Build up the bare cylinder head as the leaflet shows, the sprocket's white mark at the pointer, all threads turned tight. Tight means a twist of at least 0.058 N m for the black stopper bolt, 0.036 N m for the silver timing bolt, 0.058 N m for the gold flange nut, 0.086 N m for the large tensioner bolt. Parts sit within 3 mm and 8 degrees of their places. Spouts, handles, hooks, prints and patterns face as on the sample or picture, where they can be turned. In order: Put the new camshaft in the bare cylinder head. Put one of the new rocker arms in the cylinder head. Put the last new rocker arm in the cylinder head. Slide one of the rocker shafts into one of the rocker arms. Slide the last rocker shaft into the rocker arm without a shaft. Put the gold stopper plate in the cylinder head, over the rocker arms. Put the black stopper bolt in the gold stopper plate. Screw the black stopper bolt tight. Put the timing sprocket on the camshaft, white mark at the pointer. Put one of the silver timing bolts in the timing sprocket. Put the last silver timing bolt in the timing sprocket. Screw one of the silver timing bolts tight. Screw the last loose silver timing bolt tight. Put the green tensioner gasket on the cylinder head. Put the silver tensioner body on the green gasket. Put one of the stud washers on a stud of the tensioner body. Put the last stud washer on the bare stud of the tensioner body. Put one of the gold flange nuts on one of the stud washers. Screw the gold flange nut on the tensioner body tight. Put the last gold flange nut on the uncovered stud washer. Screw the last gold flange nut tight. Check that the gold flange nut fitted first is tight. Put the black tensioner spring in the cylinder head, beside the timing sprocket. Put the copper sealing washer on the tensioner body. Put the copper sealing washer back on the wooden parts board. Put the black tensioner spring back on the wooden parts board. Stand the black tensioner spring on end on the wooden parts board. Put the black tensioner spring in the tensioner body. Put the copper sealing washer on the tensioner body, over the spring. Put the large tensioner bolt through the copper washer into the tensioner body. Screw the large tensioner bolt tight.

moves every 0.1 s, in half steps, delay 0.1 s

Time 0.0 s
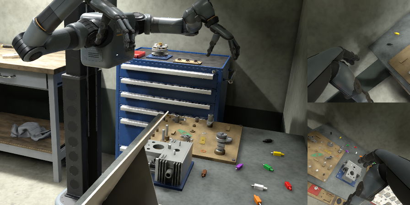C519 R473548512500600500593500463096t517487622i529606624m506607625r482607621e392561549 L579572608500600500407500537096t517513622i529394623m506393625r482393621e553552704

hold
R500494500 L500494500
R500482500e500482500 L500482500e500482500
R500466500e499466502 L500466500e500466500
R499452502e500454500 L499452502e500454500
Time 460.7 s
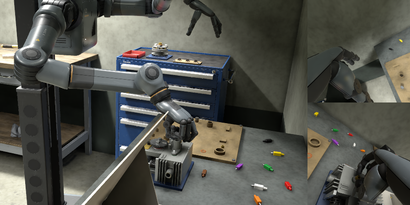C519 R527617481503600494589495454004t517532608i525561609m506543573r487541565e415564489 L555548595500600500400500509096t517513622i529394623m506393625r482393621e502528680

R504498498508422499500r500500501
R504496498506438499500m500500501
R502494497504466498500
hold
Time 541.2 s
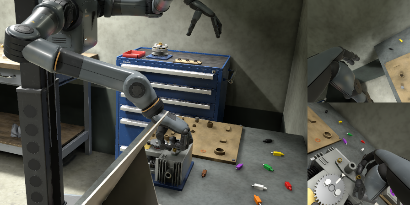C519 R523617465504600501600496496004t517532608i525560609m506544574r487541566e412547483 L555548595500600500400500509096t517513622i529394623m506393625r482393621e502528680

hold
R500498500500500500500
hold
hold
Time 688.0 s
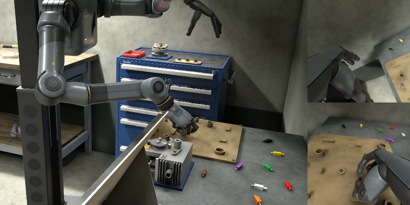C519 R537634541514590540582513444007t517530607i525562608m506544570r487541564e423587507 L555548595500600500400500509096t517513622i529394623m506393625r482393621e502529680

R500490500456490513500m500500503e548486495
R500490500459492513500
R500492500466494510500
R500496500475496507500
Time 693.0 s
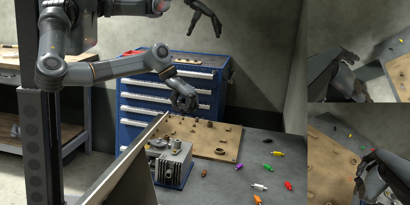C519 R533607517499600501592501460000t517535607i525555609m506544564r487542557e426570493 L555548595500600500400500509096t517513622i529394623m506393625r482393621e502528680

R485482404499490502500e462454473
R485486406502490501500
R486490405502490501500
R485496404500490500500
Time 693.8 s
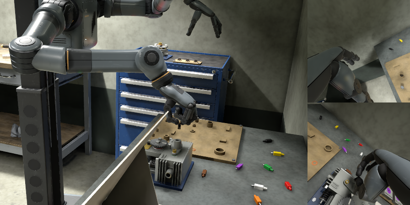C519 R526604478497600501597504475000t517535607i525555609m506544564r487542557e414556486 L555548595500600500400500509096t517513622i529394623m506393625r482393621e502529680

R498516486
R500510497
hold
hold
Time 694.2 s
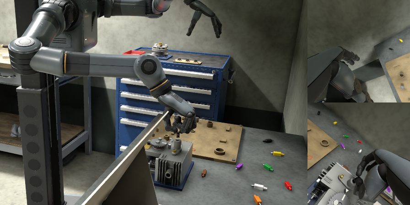C519 R525608473497600502597503476000t517535607i525555609m506544564r487542557e413557486 L555548595500600500400500509096t517513622i529394623m506393625r482393621e502529680

R499498502500498500500
hold
hold
R500502500
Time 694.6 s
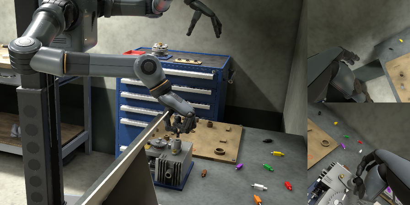C519 R525608474497600501597503477000t517535607i525555609m506544564r487542557e413556486 L555548595500600500400500509096t517513622i529394623m506393625r482393621e502529680

R500504500
R501506498
R501506498500502500500
R500506500
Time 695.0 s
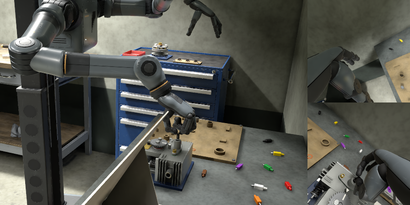C519 R526609473497600501597503477000t517535607i525555609m506544564r487542557e413557486 L555548595500600500400500509096t517513622i529394623m506393625r482393621e502529680

R498506499
hold
R501502498
R501502498
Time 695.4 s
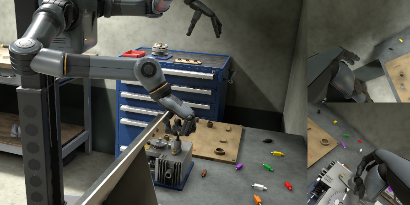C519 R525610473497600502597503476000t517535607i525555609m506544564r487542557e413557486 L555548595500600500400500509096t517513622i529394623m506393625r482393621e502529680

R501504498
R500504500
R499504502
R499506502
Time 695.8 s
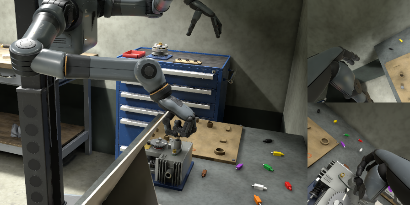C519 R526610473497600502597503476000t516535607i525555609m506544564r487542557e414558487 L555548595500600500400500509096t517513622i529394623m506393625r482393621e502529680

R499508502
R500508500
R500508500
R500506500
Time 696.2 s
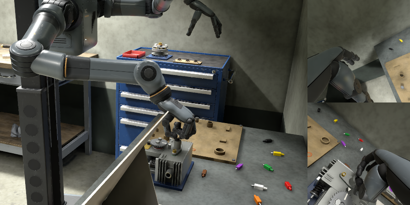C519 R526612473497600502597503476000t516535607i525555609m506544564r487542557e414558487 L555548595500600500400500509096t517513622i529394623m506393625r482393621e502529680

hold
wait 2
Rt501502499i500498499
Rt500501500i500499500
Rt500499500i500501500
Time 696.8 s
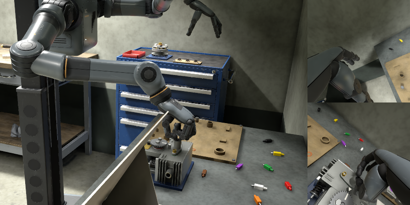C519 R526613473497600501597503476000t517535607i525555609m506544564r487542557e414559487 L555548595500600500400500509096t517513622i529394623m506393625r482393621e502529680

Rt500498500i500502500
Rt500497500i500503500
Rt500496500i500506500m500499505r500499504
Rm500500506r500499505
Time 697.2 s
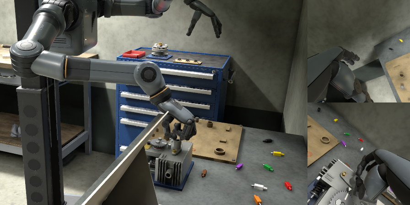C519 R526613473497600502597503476001t517533607i525557609m506544564r487542557e414559487 L555548595500600500400500509096t517513622i529394623m506393625r482393621e502529680

Rm500500506r500499505
Rt501500500m500500506r500499505
Rr500499505
R500496500
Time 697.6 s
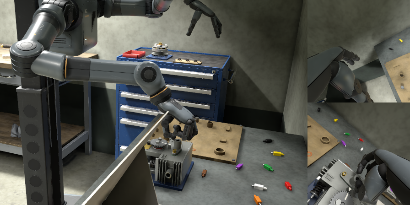C519 R526613473497600502597503476005t517531607i525561609m506544572r487540563e414559487 L555548595500600500400500509096t517513622i529394623m506393625r482393621e502529680

R500488500
R499482502
R499478502m500500501
R502480501
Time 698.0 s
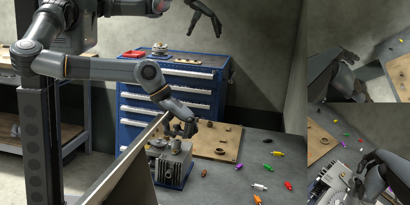C519 R525611473497600501597503476005t517531607i525561609m506543574r487540567e414558487 L555548595500600500400500509096t517513622i529394623m506393625r482393621e502529680

hold
R500498500
hold
hold
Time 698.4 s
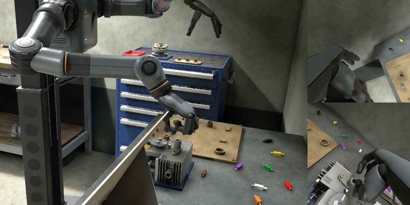C519 R526608473497600501597503476005t517531607i525561609m506543575r487540567e414557486 L555548595500600500400500509096t517513622i529394623m506393625r482393621e502529680

hold
R500492503
R503484510t500497500i500503500
R513478526t500495500i501505500
R521478547
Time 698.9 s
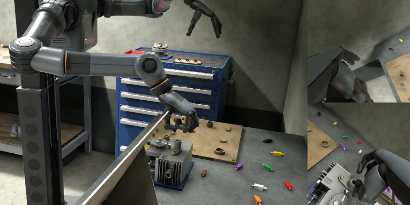C519 R526606474497600501597503476007t517530607i525563609m506543575r487540567e414556486 L555548595500600500400500509096t517513622i529394623m506393625r482393621e502529680

R529490567498498499500
R536504581
R539518584
R538530581500500497500
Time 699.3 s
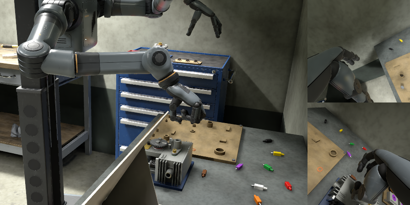C519 R533605489497600501597503477012t517526607i526566609m506543575r487540567e419559487 L555548595500600500400500509096t517513622i529394623m506393625r482393621e502529680

R533544575
R529556567
R524568553500498497500
R519578543
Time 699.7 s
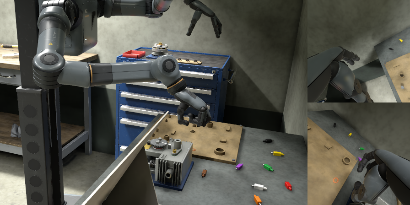C519 R540615504498600500597502477012t517526607i526566609m506543575r487540567e427568492 L555548596500600500400500509096t517513622i529394623m506393625r482393621e502529680

R510580527
R506574516e505526521
R503552507
R500530503
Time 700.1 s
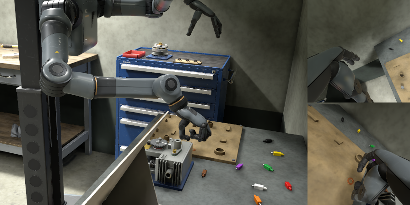C519 R542632510499600500597501478012t517526607i526566609m506543575r487540567e430576498 L555548595500600500400500509096t517513622i529394623m506393625r482393621e502529680

hold
hold
R500500500498500499500
hold
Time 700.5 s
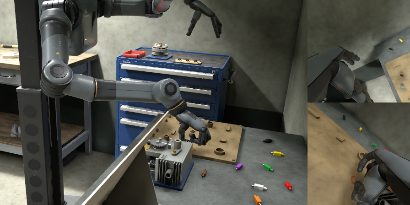C519 R542634510499600500597501477012t517526607i526566609m506543575r487540567e430577499 L555548595500600500400500509096t517513622i529394623m506393625r482393621e502529680

R500500500
hold
hold
hold
R500498500
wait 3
R500504500
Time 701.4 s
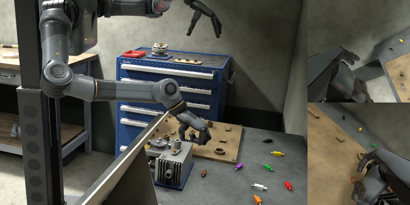C519 R543634510500600499597500478012t517526607i526566609m506543575r487540567e430577499 L555548595500600500400500509096t517513622i529394623m506393625r482393621e502529680

R500508500
R499518502
R499522502
R500520500
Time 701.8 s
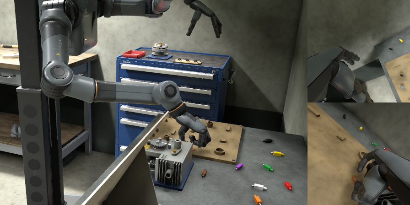C519 R542637510500600500597500478012t517526607i526566609m506543575r487540567e430578499 L555548595500600500400500509096t517513622i529394623m506393625r482393621e502529680

R501510498
R500504500
hold
hold
Rt500502500i500498500
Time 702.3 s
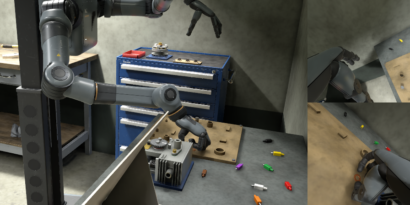C519 R543639510500600499597500478012t517526607i526566609m506543575r487540567e430579500 L555548595500600500400500509096t517513622i529394623m506393625r482393621e502529680

Rt500504500i500495500
hold
Rt500503500i500495500
Ri500495500
Rt500502500i500495500
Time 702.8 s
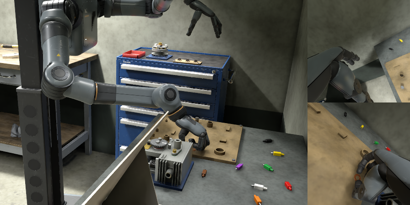C519 R543639510500600499597500478006t517530607i525561609m506543575r487540567e430579500 L555548595500600500400500509096t517513622i529394623m506393625r482393621e502529680

Rt500499499i500499499
Rt501503498i500497497m500500498r500501498
Rt501506497i500495496m500500497r500500497
Rm500500497r500500497
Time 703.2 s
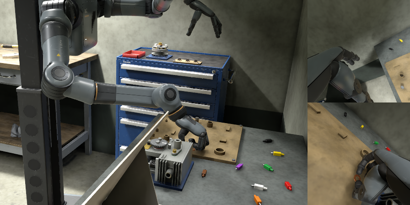C519 R543639510500600499597500478006t517529607i525559608m506543575r487540566e430579500 L555548596500600500400500509096t517513622i529394623m506393625r482393621e502529680

Rt501508497i500493497m500500497r500500497
R500498500m500500497r500500497
R500494500i499492497m500500497r500500497
R500486500m500500497r500500497
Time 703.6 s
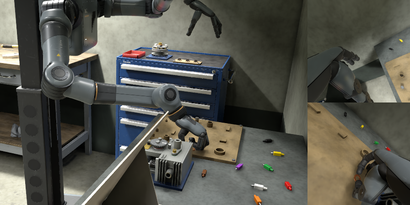C519 R543639510500600499597500478005t517530607i525560609m506544570r487540562e430579500 L555548595500600500400500509096t517513622i529394623m506393625r482393621e502529680

R500480500
R500482500m500500497r500501497
R500486500
R500492500m500500497
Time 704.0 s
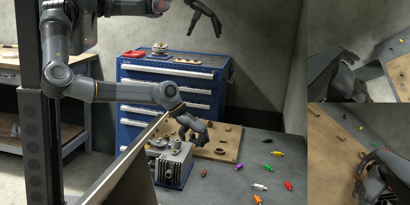C519 R543635510500600499597500477005t517530607i525559609m506544567r487541559e430578499 L555548595500600500400500509096t517513622i529394623m506393625r482393621e502529680

R500496500m500501498r500501499
hold
hold
R498490499
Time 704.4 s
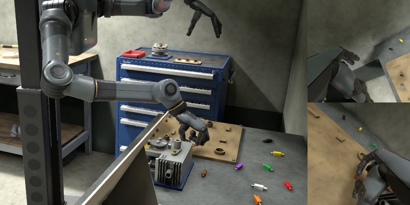C519 R543634510500600499597500477006t517530607i525559609m506544564r487542557e430577499 L555548595500600500400500509096t517513622i529394623m506393625r482393621e502529680

R497476498
R495452494
R494432488
R488420475
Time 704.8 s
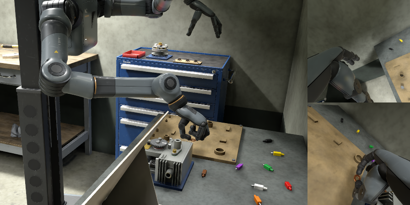C519 R542627509500600499597500477006t517530607i525559609m506545564r487542557e429575497 L555548595500600500400500509096t517513622i529394623m506393625r482393621e502529680

R482420463502502501500
R475426448
R472438436500500500500e466448469
R468454428e461450472
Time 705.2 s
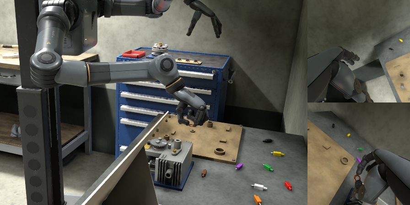C519 R538611500500600500597500477006t517530607i525559609m506545564r487542557e425567491 L555548596500600500400500509096t517513622i529394623m506393625r482393621e502529680

R465466421e459456478
R463478417500502500500
R463490417
R468506428
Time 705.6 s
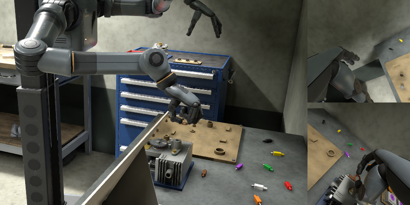C519 R530604483500600500597500476006t517530607i525559609m506545564r487542557e417557486 L555548595500600500400500509096t517513622i529394623m506393625r482393621e502528680

R475516445
R486520468
R495518487
hold
